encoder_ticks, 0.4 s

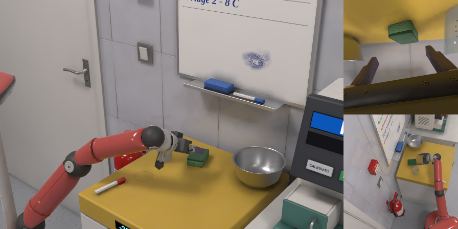R joints 8 33 -32 38 70 89 -72, 696 -57 970, 60 57 -56, -75 64 -14, 100. Torso joints 194. Camera 516 -1527 1809, 7 90 -43, 100 -9 -2
2135,2419,1685,2482,2844,3056,1231,100,194

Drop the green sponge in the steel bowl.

2131,2438,1695,2469,2848,3048,1234,100,194
